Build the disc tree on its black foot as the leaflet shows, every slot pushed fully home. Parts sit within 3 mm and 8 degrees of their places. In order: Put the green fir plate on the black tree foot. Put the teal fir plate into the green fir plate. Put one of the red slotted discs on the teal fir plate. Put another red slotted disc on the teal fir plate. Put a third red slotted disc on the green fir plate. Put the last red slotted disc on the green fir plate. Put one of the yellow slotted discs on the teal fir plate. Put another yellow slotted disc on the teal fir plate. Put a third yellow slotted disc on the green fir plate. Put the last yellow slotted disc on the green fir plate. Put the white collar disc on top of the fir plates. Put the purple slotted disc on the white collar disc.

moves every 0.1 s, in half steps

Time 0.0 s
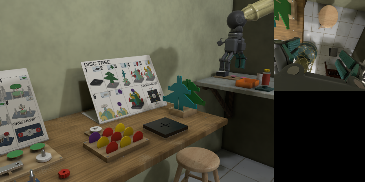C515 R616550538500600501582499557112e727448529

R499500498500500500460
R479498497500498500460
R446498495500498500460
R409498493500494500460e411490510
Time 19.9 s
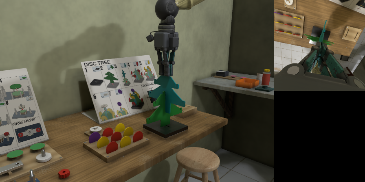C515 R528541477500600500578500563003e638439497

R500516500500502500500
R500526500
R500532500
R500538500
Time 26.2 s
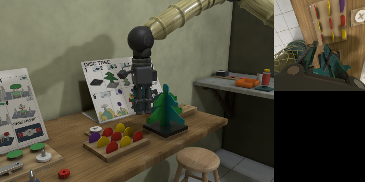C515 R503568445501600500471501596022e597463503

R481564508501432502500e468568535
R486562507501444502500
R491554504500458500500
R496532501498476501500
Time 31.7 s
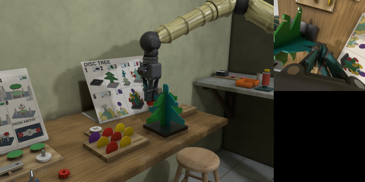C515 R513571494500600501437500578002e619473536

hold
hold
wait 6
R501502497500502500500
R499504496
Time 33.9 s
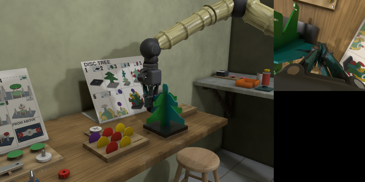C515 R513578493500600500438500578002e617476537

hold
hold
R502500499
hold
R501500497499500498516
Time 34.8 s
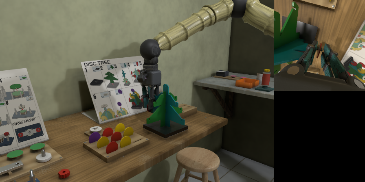C515 R514579493500600500438500578022e616477537

R500470500
R499440498
R499408498e523466492
R496390493e524464489
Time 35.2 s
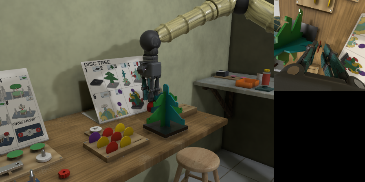C515 R513567493500600500438500578022e619472536

R479402471e501466473
R460428443500498500500e468476454
R441476417500496500500e438496445
R434518407499496498500e420514440
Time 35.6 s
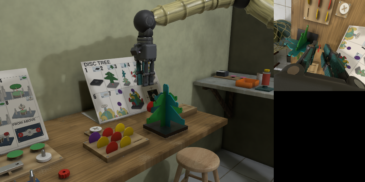C515 R506552482500600500437500578022e614467528

R431542406500496500500e413526437
R430544405500496500500e416530433
R434544402500494500500e417536432
R433546405e422538429
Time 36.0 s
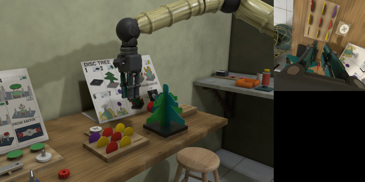C515 R492560462501600500434500575022e596473513

R438560412499496503500e427544433
R446574421499496503500e433550441
R464596445e446556461
R482608473e459556481
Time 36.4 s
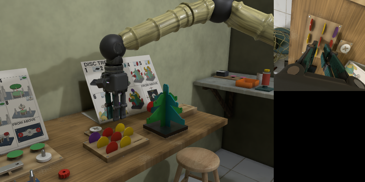C515 R480576445501600500432500574022e582484500

R496596493e477546498
R500570500
R500538500
R500514500
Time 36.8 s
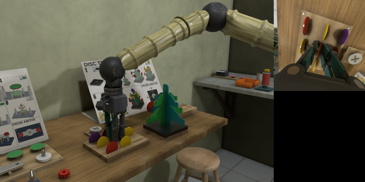C515 R480591444500600500432500574022e578491500

R501500502
hold
hold
hold
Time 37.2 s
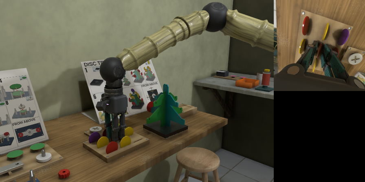C515 R480591445500600500432500574022e578491500

R500500500500500500478
hold
hold
hold
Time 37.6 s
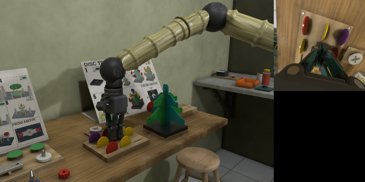C515 R480591445500600500432500574002e578491500

R500486500
R500454500
R500420500e517464501
R502392499e522456500
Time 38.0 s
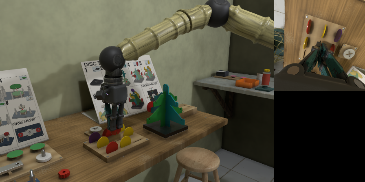C515 R480579445500600500432500574002e580486500

R512380504e531444504
R534382509e545434514
R564402513499502498500e560432530
R594434520499504498500e574434547
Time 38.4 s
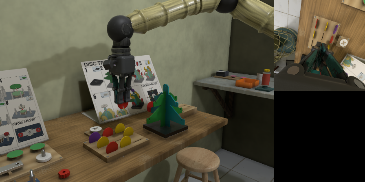C515 R489557447499600500433500574002e590472503

R614462524e585440557
R623476527501504497500e589446559
R627482527501504497500e592452557
R627482527501504497500e595456555
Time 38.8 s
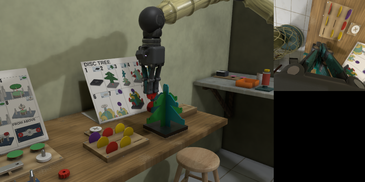C515 R515551453499600500435499576002e609460516

R626490528501504497500e594464553
R623504527498504497500e591472551
R602534521498504497500e565490541
R564578513e518514527
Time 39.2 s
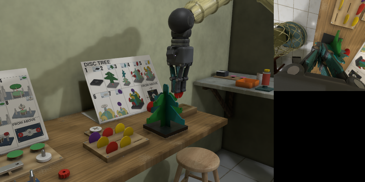C515 R539555458499600500438499578002e628454526

R528600506e480528513
R508588502e470526505
R503554501e479518501
R502522499e490508499
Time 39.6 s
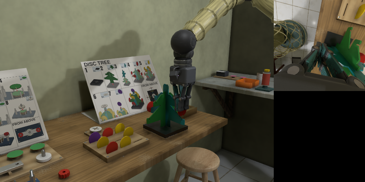C515 R541571458500600500437500578002e623459528

Re497502499
R500500500
R502500499
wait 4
R501500502
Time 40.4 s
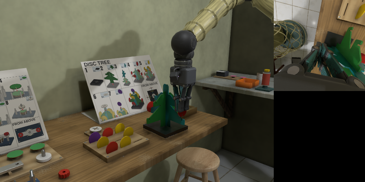C515 R541571458500600500437500578002e623459528

hold
hold
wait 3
R502502499
R502506499
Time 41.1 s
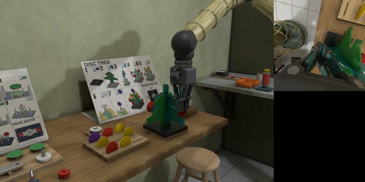C515 R541571459500600500438500578002e623459528

R502510499
R502512499
R500512500
R500510500
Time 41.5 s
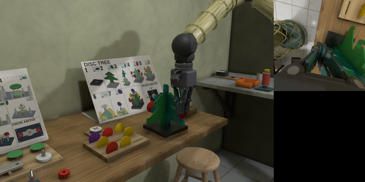C515 R541573459500600500437500578002e622459528

R499510498
R499510498
R500512500
R500512500
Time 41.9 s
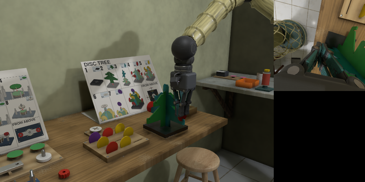C515 R541576458500600500437500578002e621460527

R502512499e495508503
R500510500e495508503
R500510500e496506501
R500508500e494504499
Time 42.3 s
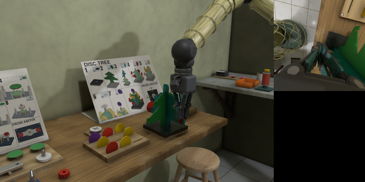C515 R541578459500600500437500578002e620462528

R502506499e496502498
R500502500e499500498
Re499500498
hold
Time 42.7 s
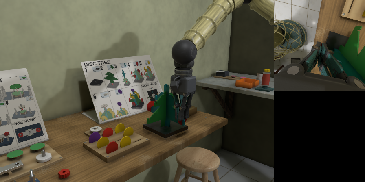C515 R541579458500600500437500578002e620462528

hold
R500500500500500500516
hold
hold
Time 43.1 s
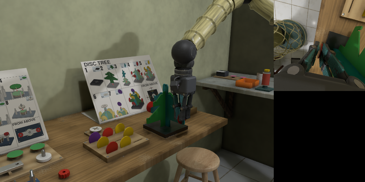C515 R541579459500600499437501578021e620462528

hold
R499488498
R500460500
R500428500e531476499
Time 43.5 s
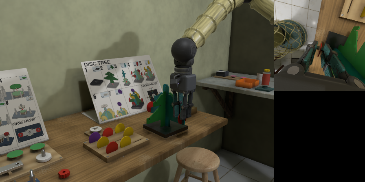C515 R541575459500600499438501578022e622460528

R500400500e539470501
R483392499e532470494
R450406497e501484483
R417438494502498499500e464504474
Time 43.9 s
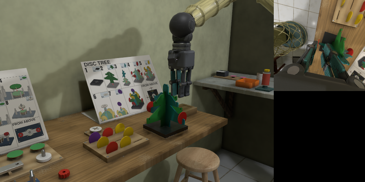C515 R537554458500600499438500578022e627454526

R393482494502496499500e430522467
R381516494e412538464
R379530493500496500500e405548461
R379532493e409552459
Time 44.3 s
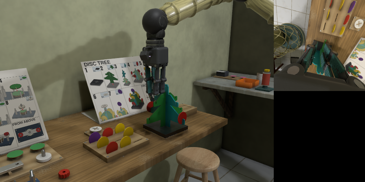C515 R513554457501600500436501576022e610462519

R379534493501496502500e411556455
R379536493501496502500e412560450
R377536494501496502500e416564445
R383546493502496503500e419570445
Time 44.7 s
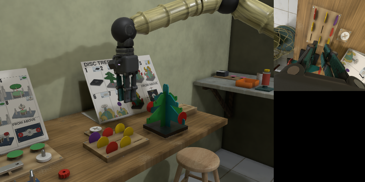C515 R487560456502600500433501575022e591475508

R403570494501496504500e427576454
R430594496e443574468
R461610499e460568486
R484608498e472554497
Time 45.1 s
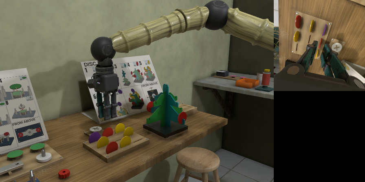C515 R471578455501600500432501573022e579490501

R499588498e482540502
R502560499e492524503
R502528499e496512501
hold
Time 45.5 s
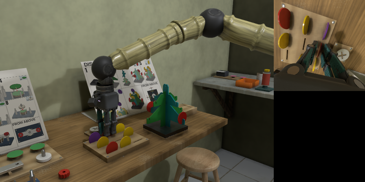C515 R471591454500600500432500573022e576497501

hold
hold
R501502502500500500478
hold
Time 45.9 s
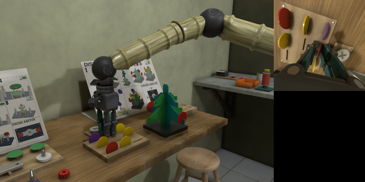C515 R471591454500600500432500573022e576496501

R500500500
hold
hold
hold
R500488500
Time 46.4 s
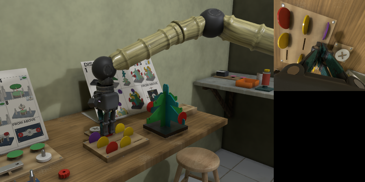C515 R471591455500600500432500573002e576497501

R500458500
R500424500e512464497
R500394500e517454496
R511390502500510500500e523446499
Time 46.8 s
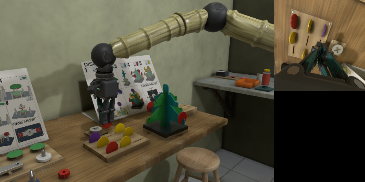C515 R471577455500600500432500573002e579490501

R533414507499538498500e538434506
R553448511501562497500e544434512
R560476511501572497500
R560494511499572498500
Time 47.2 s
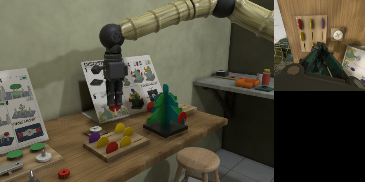C515 R481564456500600500465500594002e588475502

R555502512499572498500e541446504
R553500511499574498500e538450499
R552500509501574497500e536450493
R554498510501572497500e537446488
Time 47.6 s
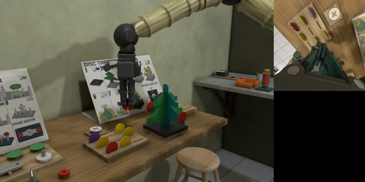C515 R492564459500600500519500598002e596464502

R557498510502572499500e541444485
R561498513500572500500
R568502513499572498500
R563512512499562498500
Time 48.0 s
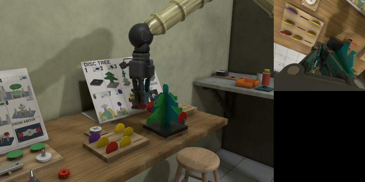C515 R506564462500600500567500574002e606451499

R538534506502536499500
R512542504e491508497
R498528501499502498500e489514505
Re496504505
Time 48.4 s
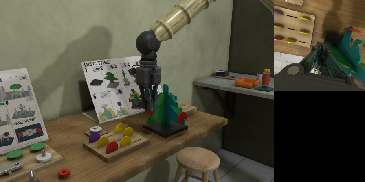C515 R510571463500600500578500562002e607450497

hold
hold
R500502500
hold
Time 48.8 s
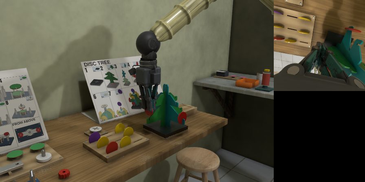C515 R510571463500600500578500562002e606449497

R500500500
hold
hold
hold
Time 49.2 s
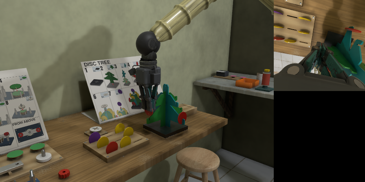C515 R510571463500600500578500562002e606449497

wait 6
R500502500
R501504497
R501506497
R501508497
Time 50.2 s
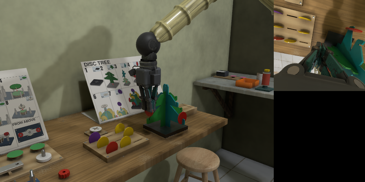C515 R510572463500600500578500563002e606450497

R500510500
R500510500
R500510500
R500510500
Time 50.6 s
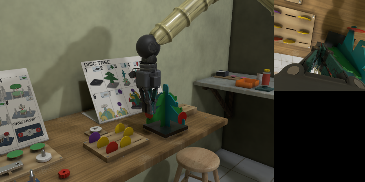C515 R510574463500600500578500563002e605450496

R500510500
R500510500
R501512497
R501512497
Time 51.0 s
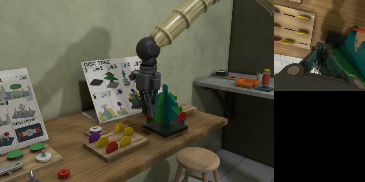C515 R510576462500600500578500563002e604451496

R500512500
R500510500e496508505
R500508500
R500506500
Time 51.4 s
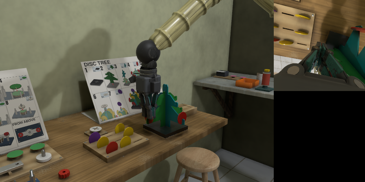C515 R510579462500600500578500562002e603453497

hold
hold
R501500502500498500516
hold
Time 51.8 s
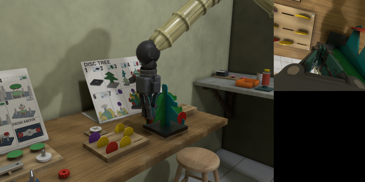C515 R510579462500600500578500563002e603453497

hold
hold
hold
R500478500
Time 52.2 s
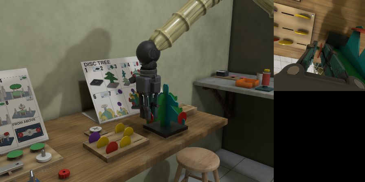C515 R510579463500600500578500563022e603453497

R500448500
R499414498e535468499
R497390495e540464500
R482398480502480499500e521482499
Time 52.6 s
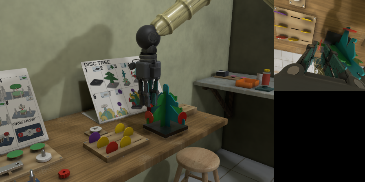C515 R510562462500600500578500563022e610447497

R462424456500454500500e489508498
R447470441500436500500e460534497
R444506441500430500500e443550497
R450528442500428500500e437560498
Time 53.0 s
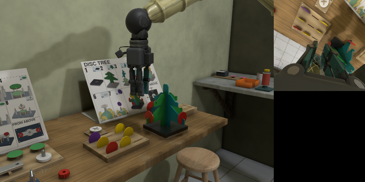C515 R501553452500600500545500589022e604452496

R452532445500428500500e440562499
R453534447500428500500
R453532447498430501500
R455532446498430501500
